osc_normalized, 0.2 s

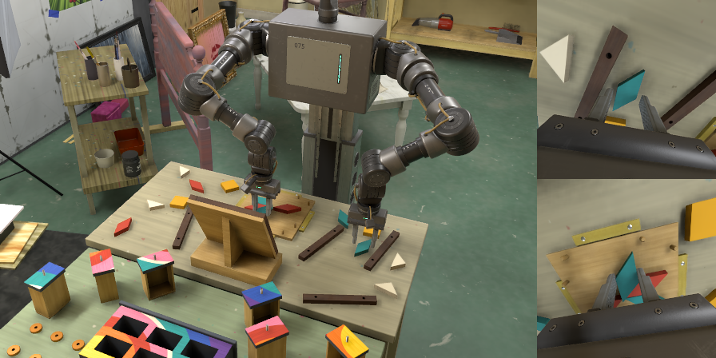R 428 -66 863, 0 0 -100, 1 -100 0, 36. L 430 284 851, 0 0 -100, 8 -100 0, 47. Base. Camera 1756 539 1948, -77 -33 -55, -40 91 1

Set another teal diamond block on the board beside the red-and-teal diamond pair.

[-0.002, -0.006, -0.036, 0.000, 0.000, 0.000, 0.42, 0.001, -0.002, -0.034, 0.000, 0.000, 0.000, 0.15, 0.000, 0.000, 0.000]
